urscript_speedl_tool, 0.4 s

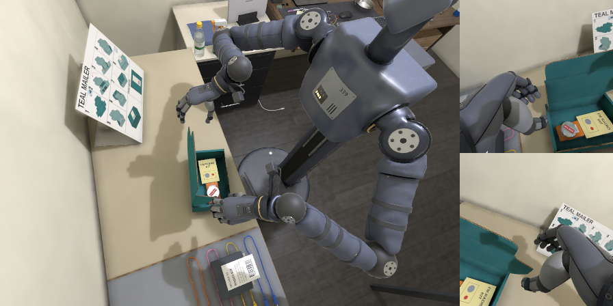R -36 656 435, -13 96 -25, -98 -16 -12, 69, tips 15 5 124, 21 89 125, 4 89 125, -13 90 122, -28 90 109. L 65 694 179, -25 88 40, 94 12 32, 35, tips 15 -21 124, 21 -71 125, 4 -71 125, -12 -72 122, -27 -73 109. Base. Camera 1747, 11 90 43, 99 -12 0

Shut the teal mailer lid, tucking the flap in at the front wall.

speedl(in_tool([-0.082, -0.022, 0.052, 0.21, 0.60, 0.06]), a=5) # right
rq_move(32) # right
set_thumb([0.000, -0.015, 0.000]) # right
set_index([0.000, 0.014, 0.000]) # right
set_middle([0.000, 0.014, 0.000]) # right
set_ring([0.001, 0.015, 0.000]) # right
set_little([0.000, 0.017, -0.008]) # right
speedl(in_tool([0.042, -0.053, -0.027, 0.05, -0.35, 0.15]), a=5) # left
rq_move(178) # left
set_thumb([0.000, -0.006, 0.000]) # left
set_index([0.000, 0.000, 0.000]) # left
set_middle([0.000, 0.000, 0.000]) # left
set_ring([0.000, 0.000, 0.000]) # left
set_little([0.000, 0.000, 0.000]) # left
set_base([0.000, 0.000, 0.000])
